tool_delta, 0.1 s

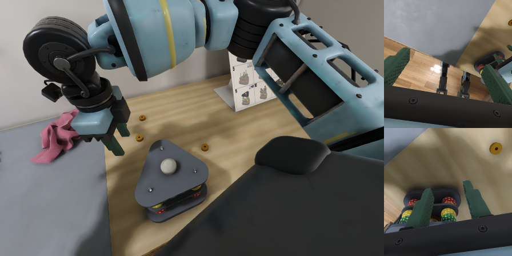R -172 288 214, 1 100 0, -5 0 100, 46. L -375 44 101, 0 100 0, 79 0 61, 110. Base. Head -38 48. Camera 432, 0 74 67, 100 0 0

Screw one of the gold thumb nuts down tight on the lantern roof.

R523558522500501487500 L500500500 B500500500
